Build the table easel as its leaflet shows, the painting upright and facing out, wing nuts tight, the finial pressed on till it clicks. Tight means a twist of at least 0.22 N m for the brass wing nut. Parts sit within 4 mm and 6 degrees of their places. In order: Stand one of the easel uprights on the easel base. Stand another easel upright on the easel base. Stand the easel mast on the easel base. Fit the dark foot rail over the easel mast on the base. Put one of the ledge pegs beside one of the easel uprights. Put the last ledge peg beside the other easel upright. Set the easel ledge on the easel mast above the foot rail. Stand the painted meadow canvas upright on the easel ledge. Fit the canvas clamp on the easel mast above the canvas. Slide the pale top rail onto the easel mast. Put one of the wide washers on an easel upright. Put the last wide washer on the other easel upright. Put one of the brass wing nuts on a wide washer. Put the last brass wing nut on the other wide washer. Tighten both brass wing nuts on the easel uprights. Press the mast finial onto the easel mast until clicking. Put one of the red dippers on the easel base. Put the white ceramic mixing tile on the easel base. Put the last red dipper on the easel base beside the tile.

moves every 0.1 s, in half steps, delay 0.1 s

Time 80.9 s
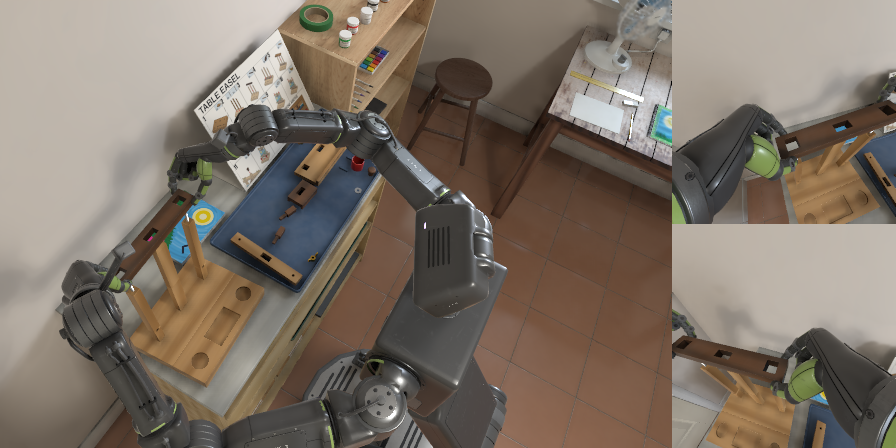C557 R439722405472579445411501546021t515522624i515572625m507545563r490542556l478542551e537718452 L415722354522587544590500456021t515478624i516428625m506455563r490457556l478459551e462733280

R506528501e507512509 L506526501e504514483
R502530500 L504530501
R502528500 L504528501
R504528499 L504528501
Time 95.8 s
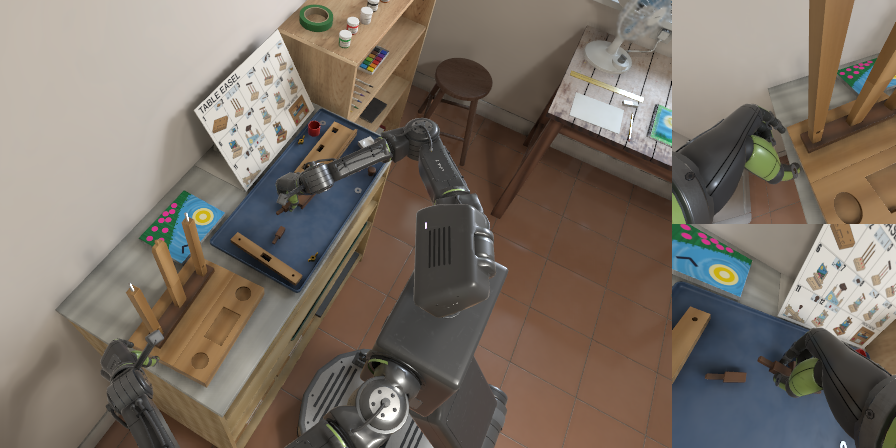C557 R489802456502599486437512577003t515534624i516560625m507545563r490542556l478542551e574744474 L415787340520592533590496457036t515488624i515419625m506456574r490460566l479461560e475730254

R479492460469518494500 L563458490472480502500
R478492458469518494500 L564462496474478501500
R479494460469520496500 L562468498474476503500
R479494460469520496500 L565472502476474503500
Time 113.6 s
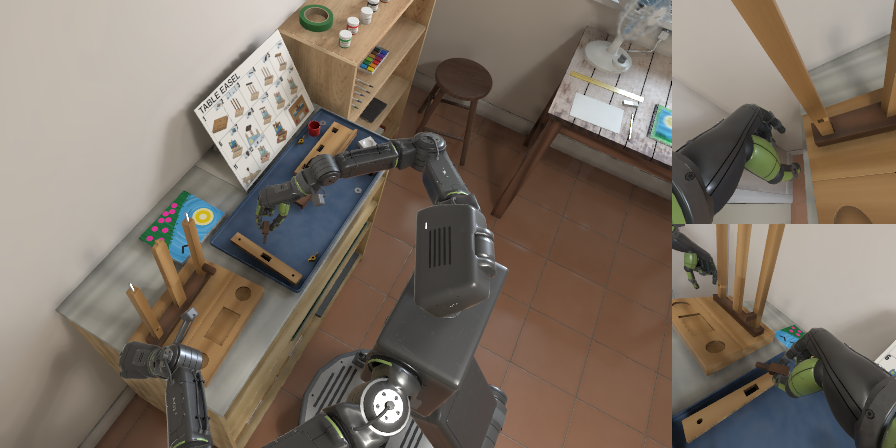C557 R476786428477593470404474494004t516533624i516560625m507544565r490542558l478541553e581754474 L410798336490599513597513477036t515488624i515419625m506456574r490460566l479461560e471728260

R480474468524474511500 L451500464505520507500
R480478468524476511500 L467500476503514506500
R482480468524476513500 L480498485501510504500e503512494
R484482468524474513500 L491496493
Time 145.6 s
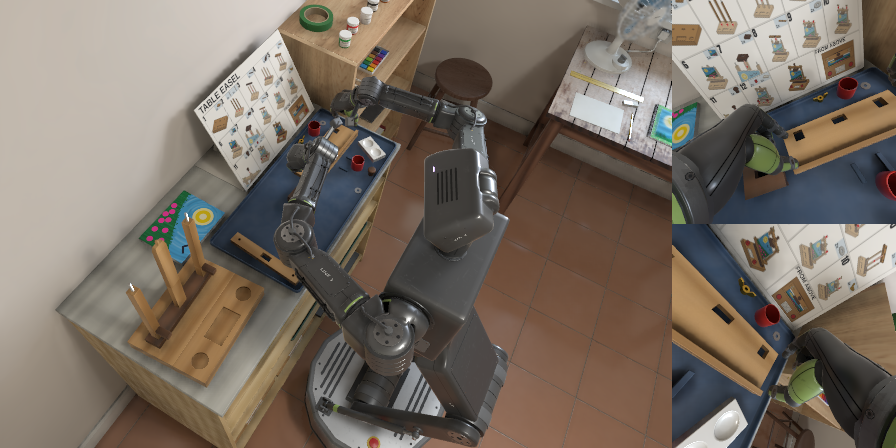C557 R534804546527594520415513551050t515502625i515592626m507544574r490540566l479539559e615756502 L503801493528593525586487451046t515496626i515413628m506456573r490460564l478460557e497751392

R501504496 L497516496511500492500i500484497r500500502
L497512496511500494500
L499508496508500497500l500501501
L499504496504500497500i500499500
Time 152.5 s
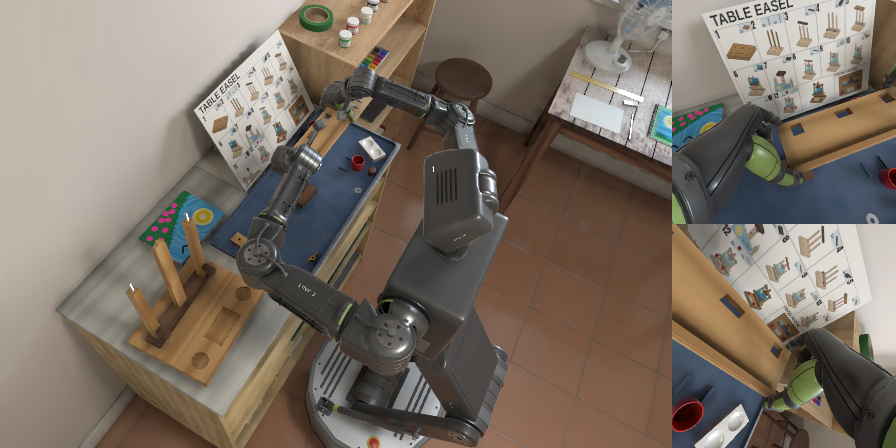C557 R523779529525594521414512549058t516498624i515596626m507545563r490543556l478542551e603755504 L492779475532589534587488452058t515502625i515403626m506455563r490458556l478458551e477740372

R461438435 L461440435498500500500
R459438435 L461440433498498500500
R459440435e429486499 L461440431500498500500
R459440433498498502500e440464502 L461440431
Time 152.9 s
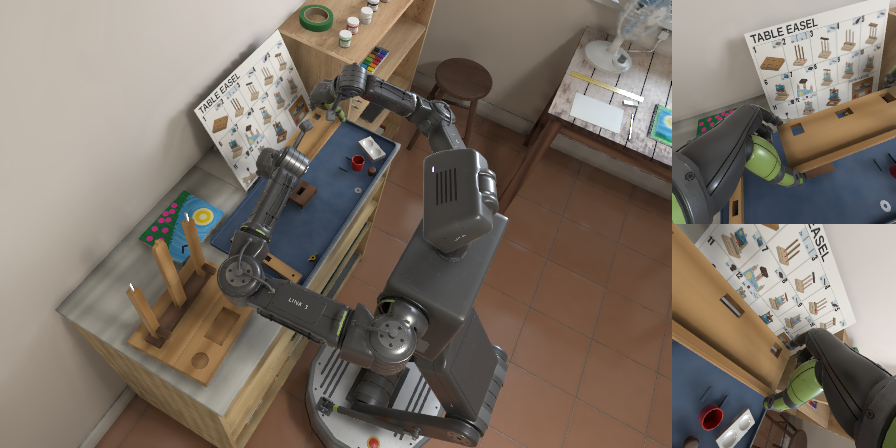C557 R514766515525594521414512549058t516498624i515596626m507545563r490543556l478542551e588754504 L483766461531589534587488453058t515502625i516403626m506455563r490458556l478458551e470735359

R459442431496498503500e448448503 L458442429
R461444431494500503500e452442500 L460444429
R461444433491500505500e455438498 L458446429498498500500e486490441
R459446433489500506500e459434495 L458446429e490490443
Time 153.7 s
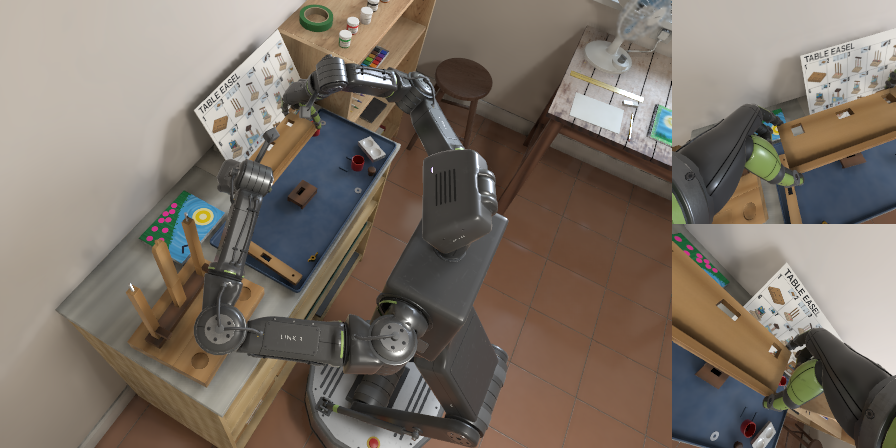C557 R495743484518598509413512547057t517498625i515596626m507545563r490543556l478542551e568726501 L465743430530589535588488454058t515502625i516403626m506455563r490458556l478458551e466727330

R456450429483500510500e460452475 L456450425500498500500
R456452429483502510500t497515501i501484501e452472472 L454454425
R456456429481502511500e450480470 L454454425
R457456431481500511500e451480468 L456456427
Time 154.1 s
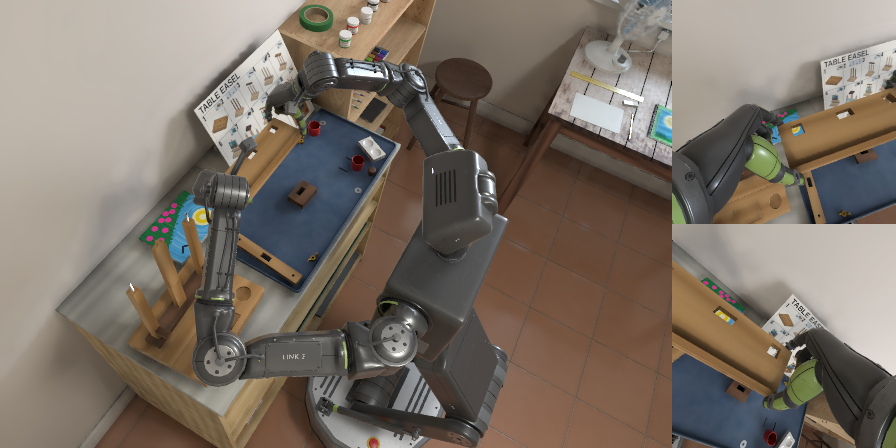C557 R485732468511599497412511547057t516498625i515597625m507545563r490543556l478542551e559717494 L455733413530589535588488454058t515503625i516403626m506455562r490457556l478458551e467724317

R456458429483500508500e453480464 L456458425500498500500
R456460427483500508500 L456458425
R456462425483500510500 L456460423498496500500
R454464427483500510500 L456464423
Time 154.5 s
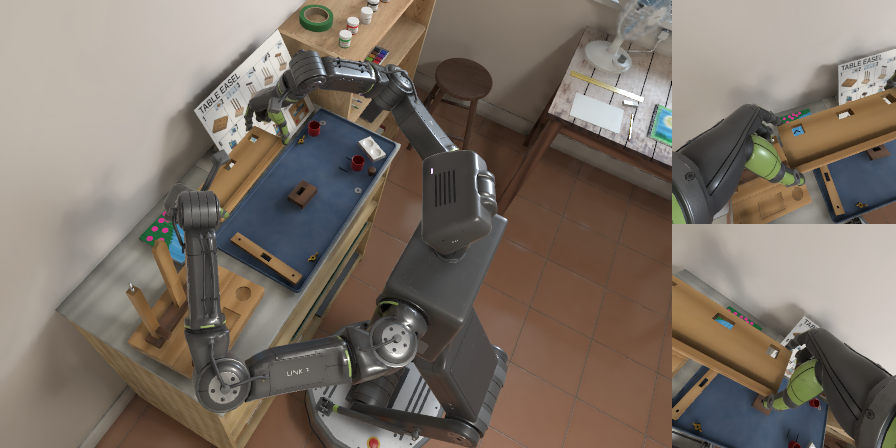C557 R475724452505599485412511546057t516498625i515597625m507545563r490543556l478542551e548713486 L445725396530589535589488455058t515503625i516404626m506455562r490457556l478458551e470723308

R454466427483500508500 L456466423
R454468425483500508500 L454468423500498502500
R454472425487500508500 L454472423e516488466
R454476423489500508500 L456476423
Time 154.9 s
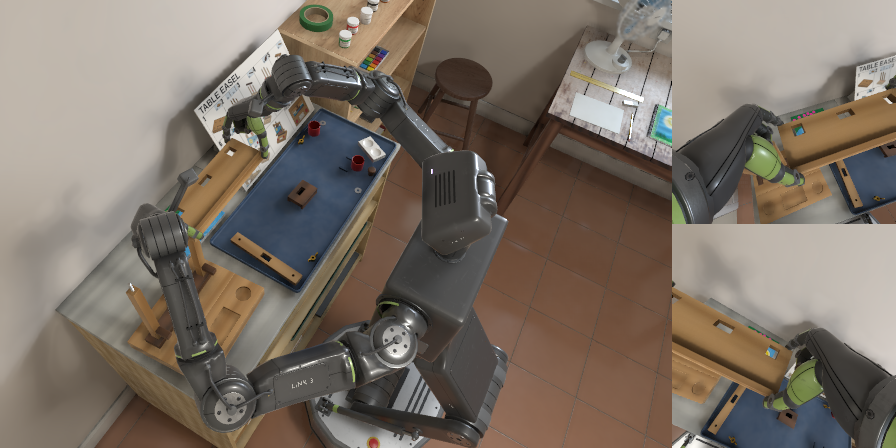C557 R464717435500597475412512545057t516498625i515597625m507545563r490543556l478542551e539709474 L435719379530589536589488456058t515503625i516404626m506455562r490457556l478458551e473721300

R454482423489498508500 L455480421500496500500
R452490424491498505500e465488436 L456486423
R452498424492498503500e467484430 L454494423
R454504427494498503500e475478433 L458502427498498502500
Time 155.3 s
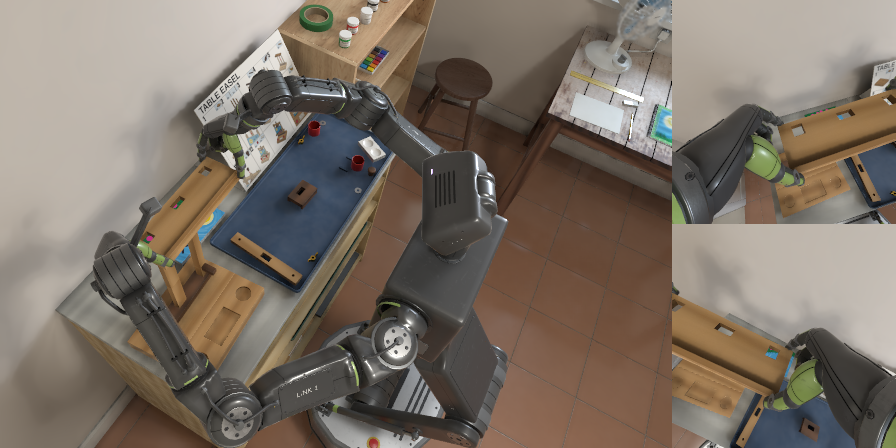C557 R453715417497595469411512544057t516498625i515597625m507545563r490543556l478542551e531705460 L424716361530588536589488457058t515503625i516404626m506455562r490457556l478458551e475721296

R459510437t496514501e486478441 L465510436498496502500
R469512452e491480451 L473512449t503485501i499513501
R482512468498498502500e493488465 L482512468
R489508481e495494474 L489506481
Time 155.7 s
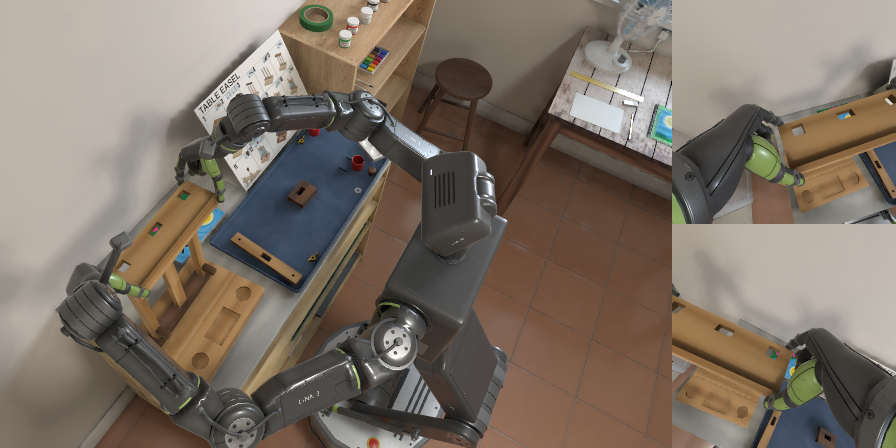C557 R445718405497595469411511544057t515498625i515597625m507545563r490543556l478542551e529701449 L417719349529589536590488458058t515503625i516404626m506455562r490457556l478458551e476722293

R495502493 L497502492
R500500500
hold
hold
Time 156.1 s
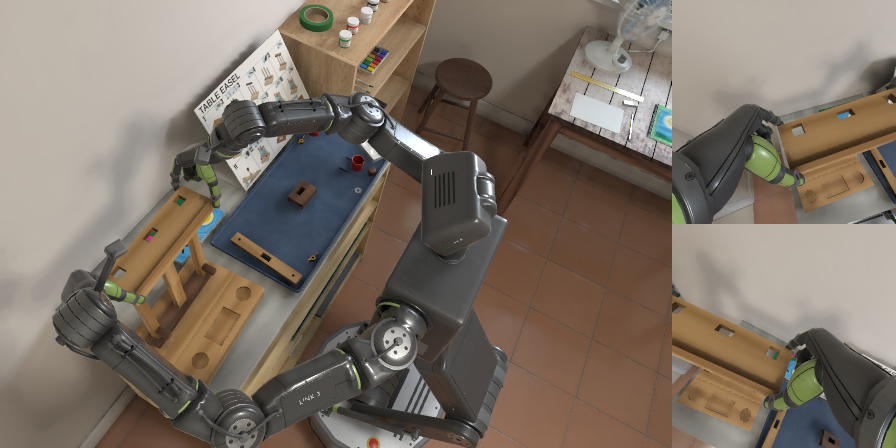C557 R444719404496595468411511544057t515499625i515597625m507545563r490543556l478542551e529700448 L417720348529589536590488458058t515503625i515404626m506455562r490457556l478458551e476722292

hold
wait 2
R508506503 L510502501
R512514502500498502500e504502518 L516510500500498502500
R510520503e506500515 L514518500
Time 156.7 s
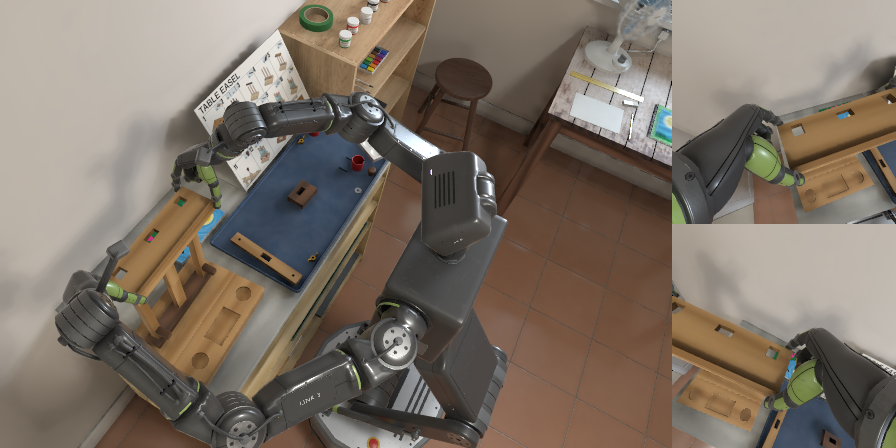C557 R445721404496595469410511543057t515498625i515597625m507545563r490543556l478542551e529701450 L418721348528589536590489458058t515503625i515404626m506455562r490457556l478458551e477723290

R506522501e503502510 L508522499
R504524501e501504508 L504522499
R504522501e501502506 L504522501
R504524501e501504506 L504524501500500500500
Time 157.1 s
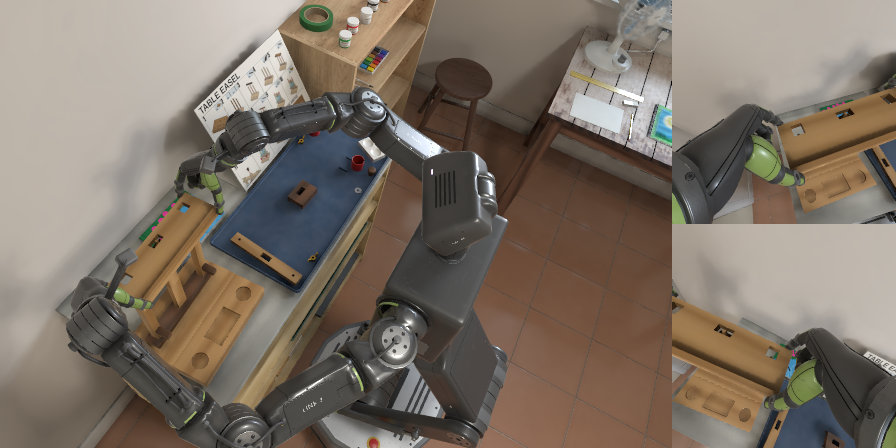C557 R445727404496595469410510543057t514498625i515597625m507545563r490543556l478542551e530701453 L418727347527589537590489458058t516503625i515404626m506455562r490457556l478458551e479726287

R504522501e501504504 L504524501
R504522501e499506504 L504522499
R504522501t500514501 L504522499
R504516501 L502514502
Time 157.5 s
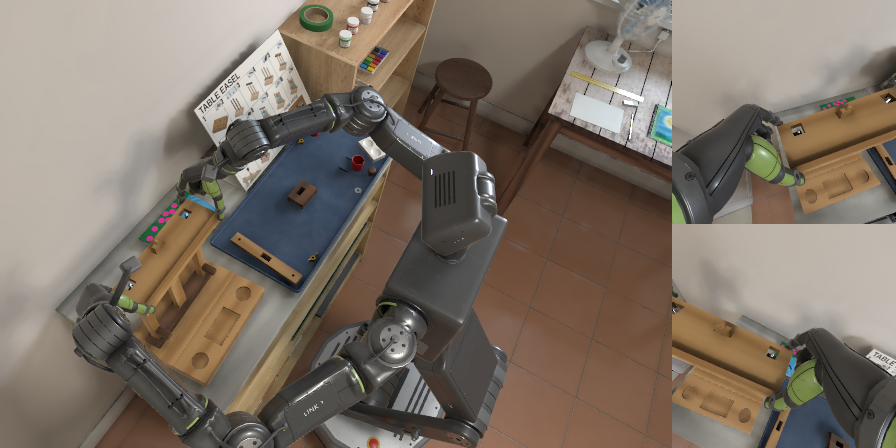C557 R445732404496595469410510543057t514498625i515597625m507545563r490543556l478542551e530702454 L419733347527589537590489458058t516503625i515404626m506455562r490457556l478458551e480729285

R504506501 L502506502
R504500501 L504500501
hold
hold
hold
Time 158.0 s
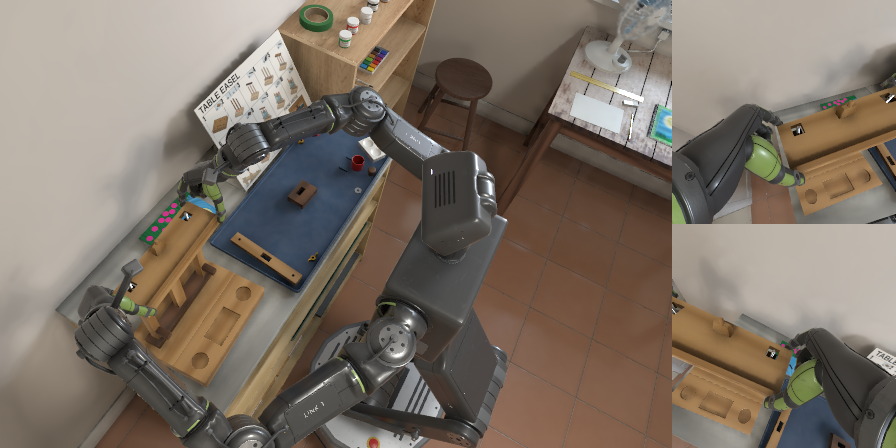C557 R445734404496595469410510543057t515498625i515597625m507545563r490543556l478542551e530702455 L419734347528589537590489458058t516503625i515404626m506455562r490457556l478458551e481729284

R504498501 Lt501485502
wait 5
R506496501 L504496501
R506496503 L504496503
R506496503 L504496503
hold
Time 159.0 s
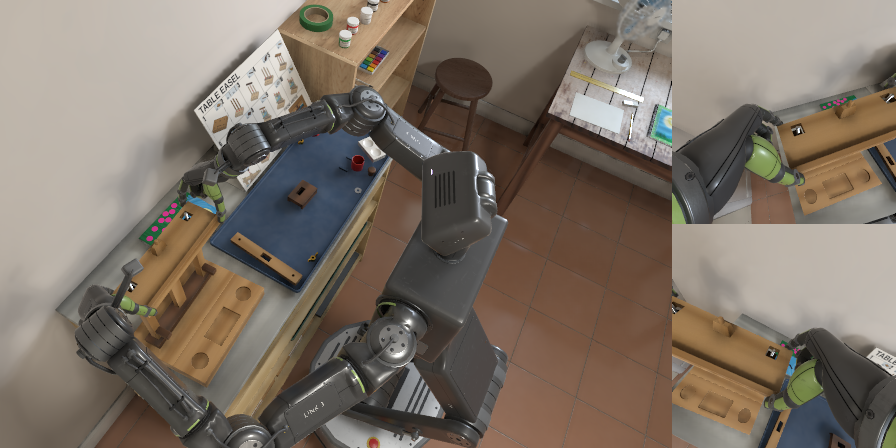C557 R445734405495595469410510543057t515498625i515597625m507545563r490543556l478542551e531702456 L419734348528589536590489458058t515503625i515404626m506455562r490457556l478458551e481729284

hold
R504502499 L506502499
R506508499 L506508499
R506514499 L506512499
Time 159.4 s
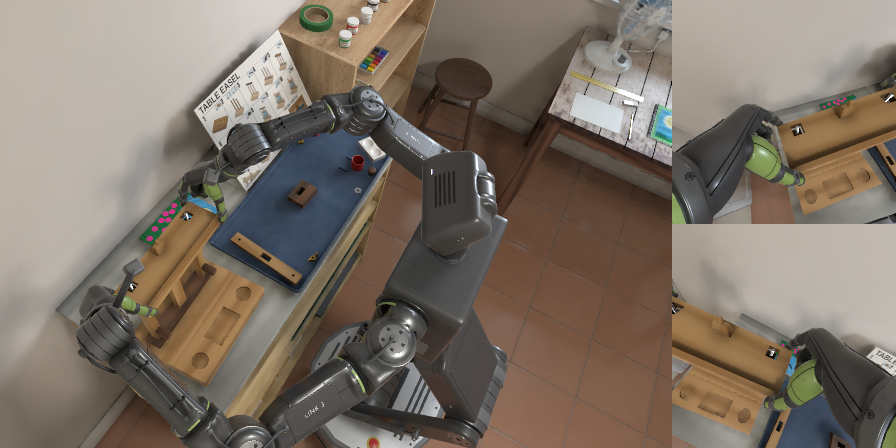C557 R446735404496595469410510543057t515498625i515597625m507545563r490543556l478542551e530703456 L419735348528589536590489458058t515502625i515404626m506455562r490457556l478458551e481730284

R504512499 L504512501
R504506501 L504506501t500486501
R504500501
hold
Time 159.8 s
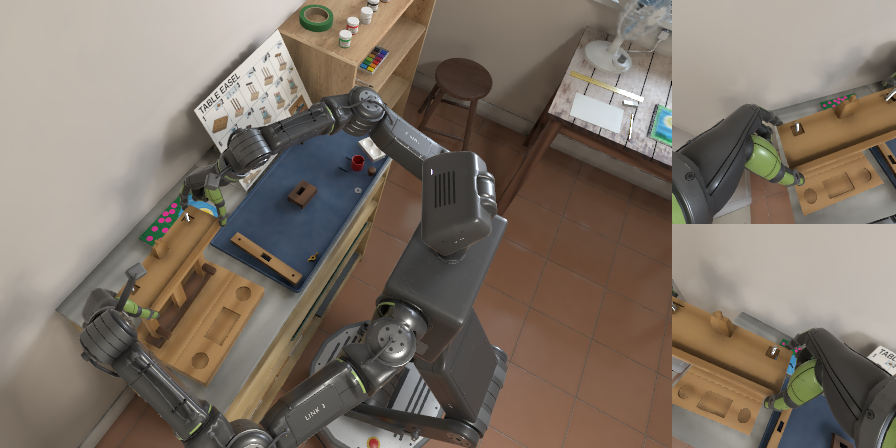C557 R446737404496595469410510543057t515498625i515597625m507545563r490543556l478542551e530704457 L419737348528589536590489458058t515502625i514403626m506455562r490457556l478458551e482731283

hold
R504512499 L502512500
R504530501 L502532500
R504548501 L504548501
R504560501 L504558501
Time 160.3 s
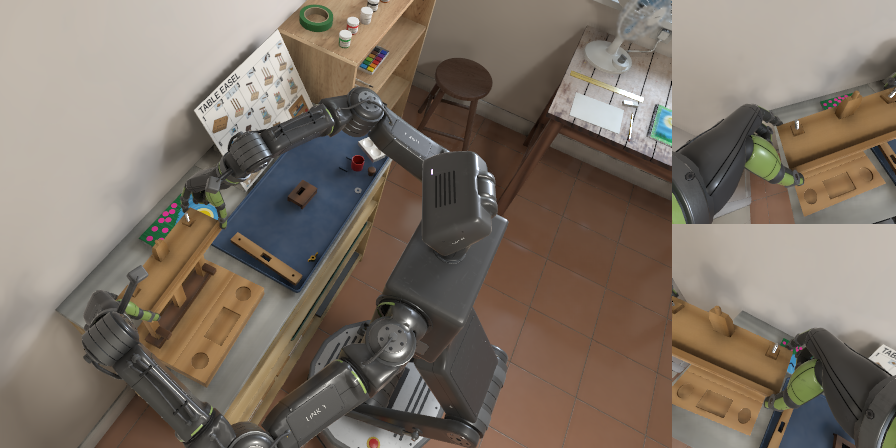C557 R446742404495595469410510543057t515498625i515597625m507545563r490543556l478542551e530707458 L419743348527589537590489458058t514502625i514403626m506455562r490457556l478458551e483733281

R504564501e495526509 L504562499
R504564501t501514501i501483502 L504564501
R504562501 L504564499502500500500
R504562501 L504564501
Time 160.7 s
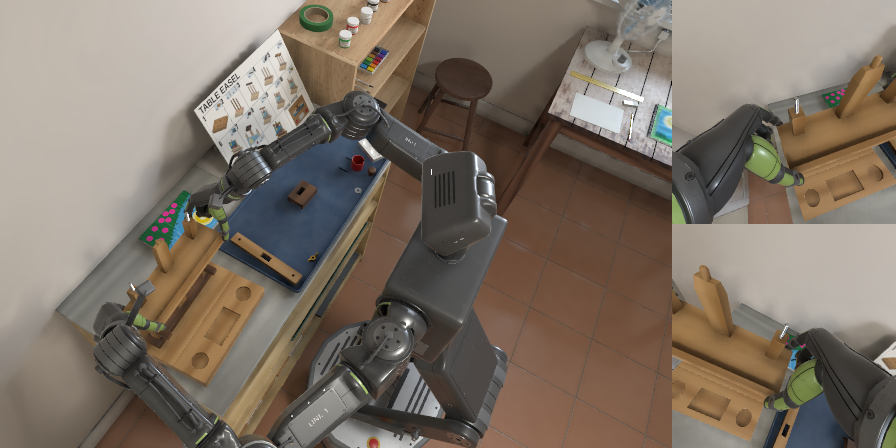C557 R446757404496595469410510543057t515498625i515597625m507545563r490543556l478542551e529713461 L419757348527589536590489458058t514502625i514403626m506455562r490457556l478458551e487737277

R504564499 L504562501
R504564501 L504564501e509506491
R504562501 L504564501
R504562499e494526497 L504560501
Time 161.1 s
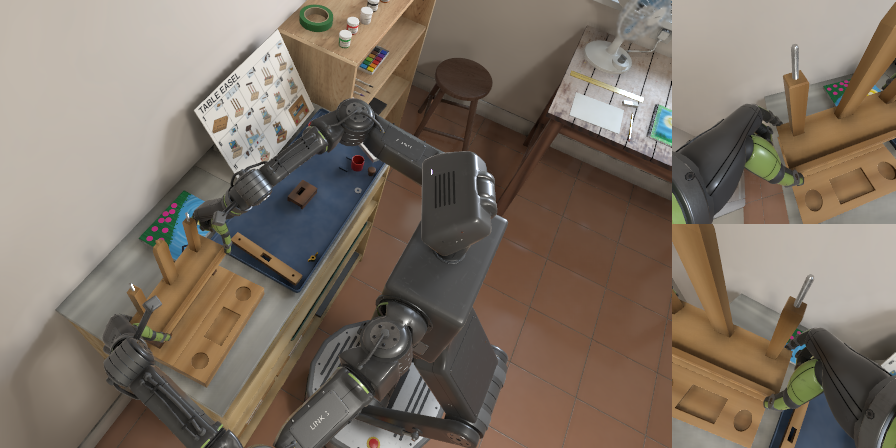C557 R446772405495595469410510543057t515498625i515597625m507545563r490543556l478542551e527721462 L419772348528589537590489458058t514502625i514403626m506455562r490457556l478458551e489739275

R504554499e493524495 L504552499
R504540499 L504540499
R504530499 L504528501
R504518499 L504518501
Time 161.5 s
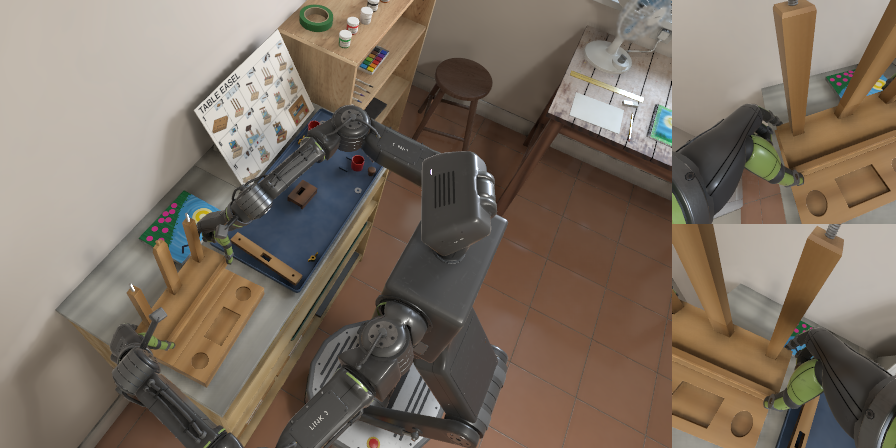C557 R445783405495595469410510543057t515498625i515597625m507545563r490543556l478542551e527726462 L419784347528589537590489458058t514502625i514403626m506455562r490457556l478458551e489741274

R504508501 L504508501
hold
hold
hold
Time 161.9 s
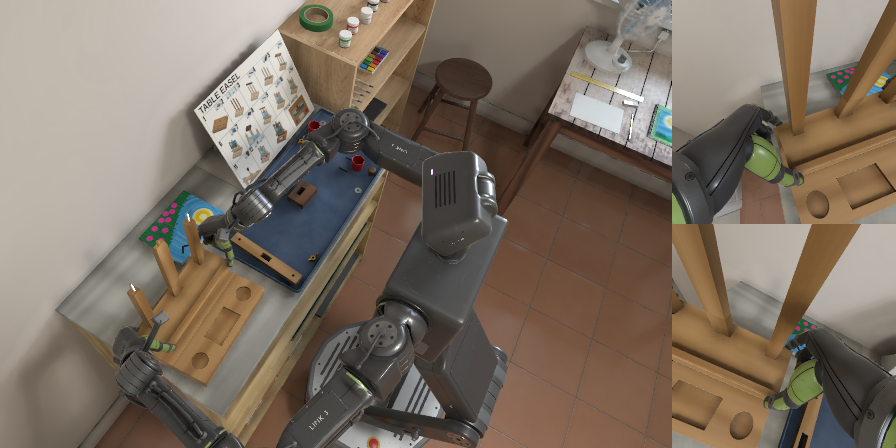C557 R446785405495595469410510543058t516498625i515597625m507545563r490543556l478542551e526726462 L419785347527589537590490458058t515502625i515402626m506455562r490457556l478458551e489741274

Rt500507501i500492501 Lt501493501i501507502
R504498501t500501500i500499500 L502498500t499500500i499500500
R504498503t500498500i500502500 Lt500502500i500498500
R505494507t500496500i500503500 L501496496t500504500i500497499
R513484519t500491499i500506499m500499503r500499502l500499501 L494484483t500507499i500495499m500501503r500501502l500501501
R518472530m500500506r500497503l501497503 L488472471t500506499i500495499m500501507r500503503l501503503
R521466536t500496499m500500506r500498506l501498505 L485466466m500502507r500502506l501502505
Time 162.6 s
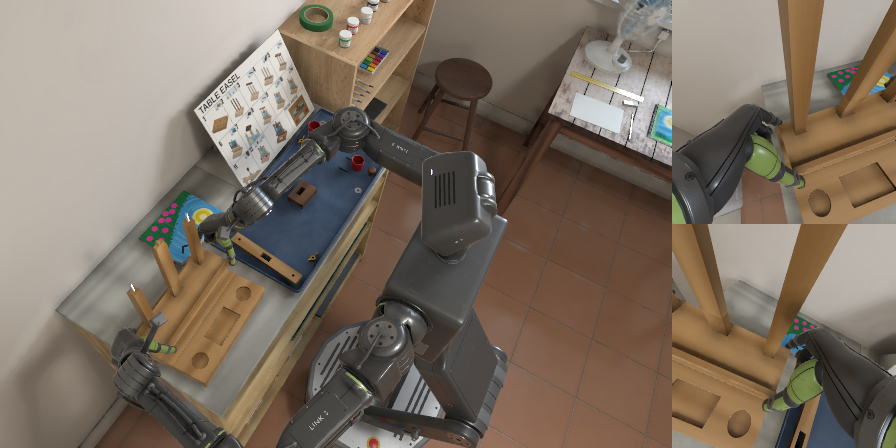C557 R447783407495595469410510543068t516491624i515604624m507544565r490542557l478541552e529725466 L418784345527589537590489458066t515509624i514399625m506456564r490458557l478459551e490740274

R521466538m500500506r500499504 L485464464i501498499m500500506r500501504
R518472530m500499505l500500503 L488472471m500500505r500500503l500500502
R513482522r500500502e512488515 L491480481t501501500r500500502l500500502
R508490511m500500502l500500502e504488503 L497488490m500500502r500500502
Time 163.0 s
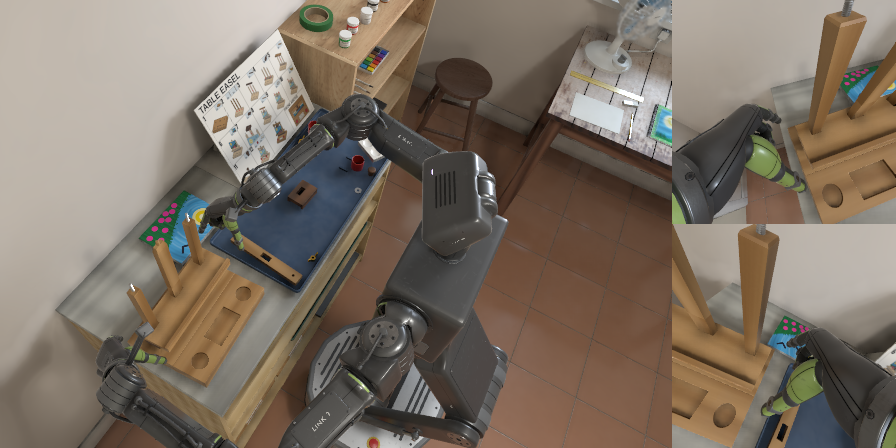C557 R451777414495595469410510543070t516489623i515605624m507543573r490540562l479539557e533722472 L415778338527589537590490458069t515511623i515395624m506457572r490460562l479461556e490739274

Rr500500502e500496498 Lr500500502l500500502
Rr500500502l500500502 Lm500500501r500500502l500500502
Rr500500502 Lr500500502
R506496503r500500502 Ll501500501
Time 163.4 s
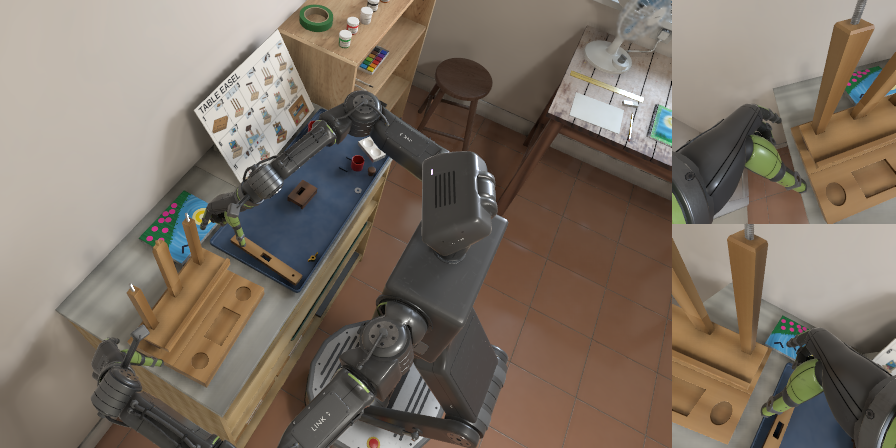C557 R451777415495595469410510543070t516489623i515605624m507544574r490540564l478539559e533721472 L414777337527589537590490458070t515511623i515395624m506457574r490460565l478461558e490739274

R521490509
R539482517
R555478523
R566474526
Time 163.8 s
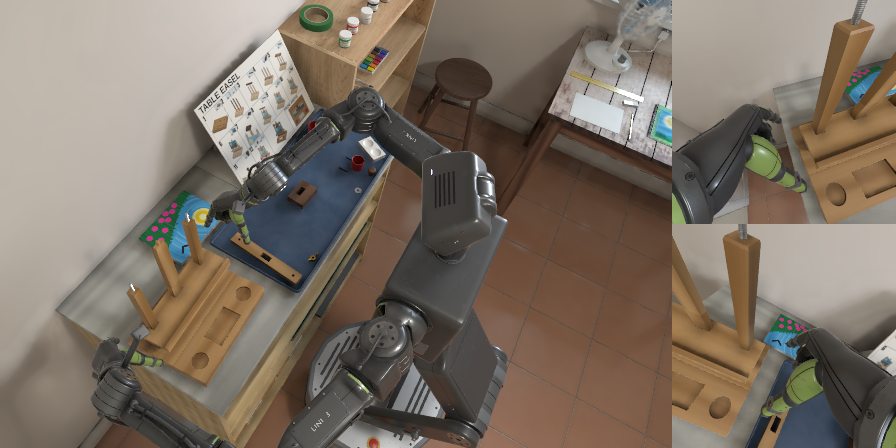C557 R456774418495595469410510543070t516489623i515605624m507544574r490540566l478539559e538719477 L414777337527589537590490458070t515511623i515395624m506457574r490460566l479461559e490739274

R568472527
R566472528500498498500e545478536 L502498500
R560476524
R549482520
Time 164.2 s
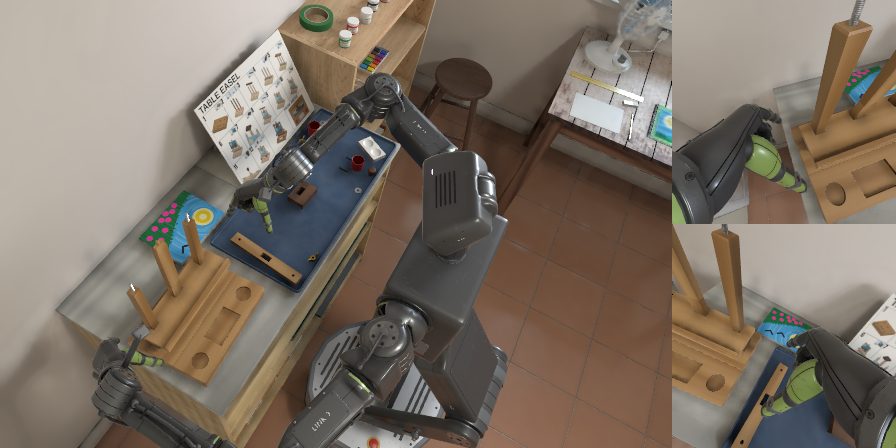C557 R470769424495595469410510543070t516489623i515605624m507544574r490540566l478539559e548715486 L414777337527589537590490458070t515511623i515395624m506457574r490460566l479461559e490739274

R534486514500500498500
R523490509
R513494504
hold
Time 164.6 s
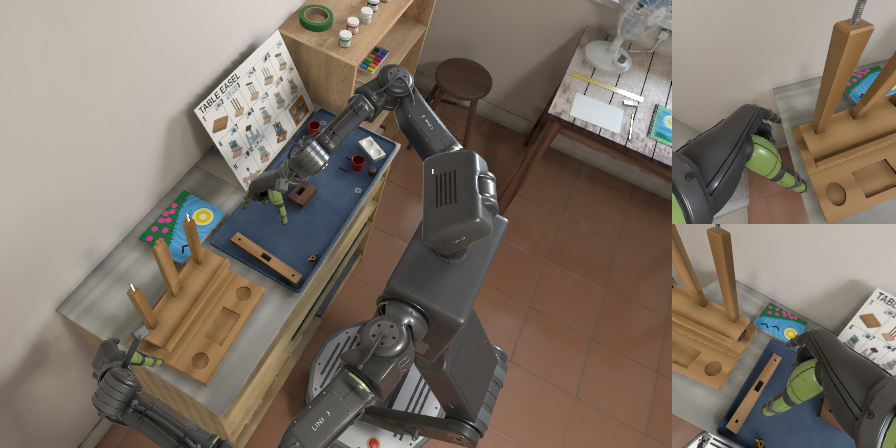C557 R477766426496595469410511543070t516489623i515605624m507544574r490540566l478539559e552714489 L414777337527589537590489458070t515511623i515395624m506457574r490460566l479461559e490739274

hold
hold
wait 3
R502500502
hold
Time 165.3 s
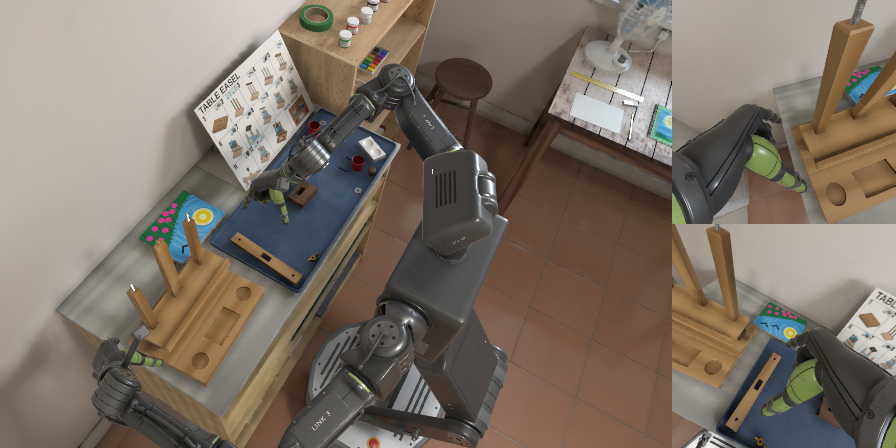C557 R477766427497595469410511543070t516489623i515605624m507544574r490540566l478539559e552714489 L414777337527589537590490458070t515511623i515395624m506457574r490460566l479461559e490739274

hold
hold
B500500504
B500500514
B500500529
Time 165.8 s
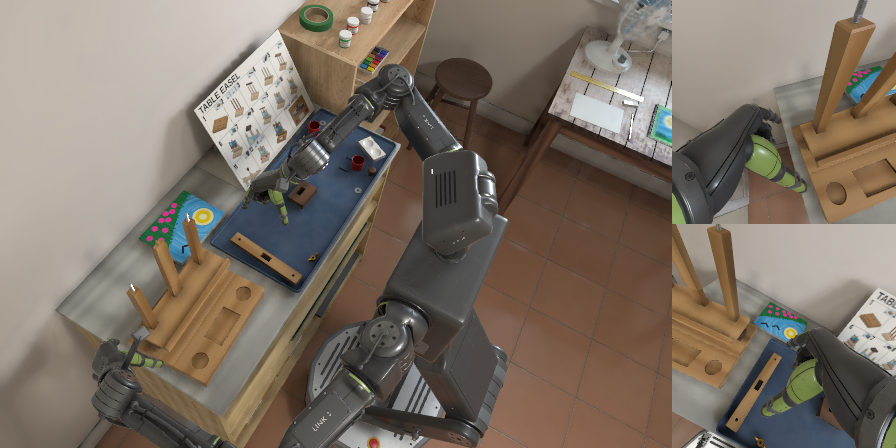C557 R476767425497595469409511541070t516489623i515605624m507544574r490540566l478539559e550714489 L415777334527589537591489460070t515511623i515395624m506457574r490460566l479461559e491739272

B500500544
B500500555
B500500564
B500500568
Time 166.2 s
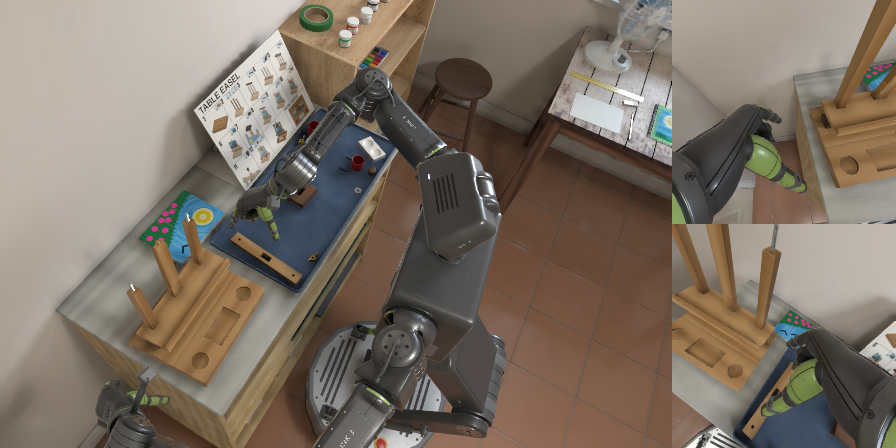C557 R469767407502595469404511526070t516489623i515605624m507544574r490540566l478539559e532714482 L423777308520589541596489475070t515511623i515395624m506457574r490460566l479461559e509739260

B500501570
B501501567
B501500563
B500500554
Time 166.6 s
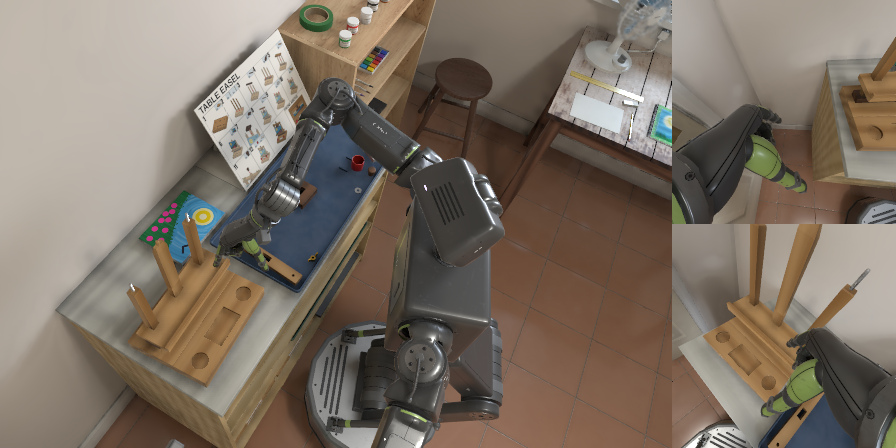C557 R464766383509595470401511506070t516489623i515605624m507544574r490540566l478539559e511714470 L440777277511589545599490495070t515511623i515395624m506457574r490460566l479461559e534739247

R503498504 B500500543
B500500529
B500500514
hold
